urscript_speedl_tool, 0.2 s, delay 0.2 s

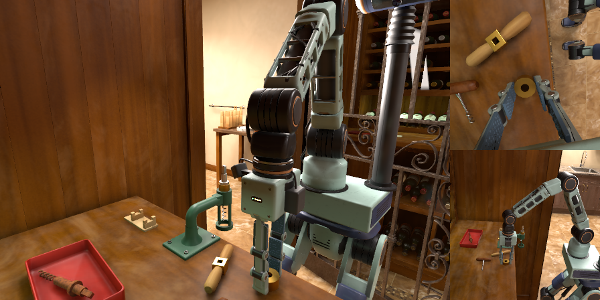R 74 313 404, -1 100 -1, 60 1 80, 38. Base. Camera 338, 0 23 97, 100 0 0

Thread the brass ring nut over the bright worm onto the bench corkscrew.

speedl(in_tool([0.080, 0.053, -0.169, 0.01, 0.00, -0.59]), a=5)
rq_move(202)
set_base([0.000, 0.000, 0.00])
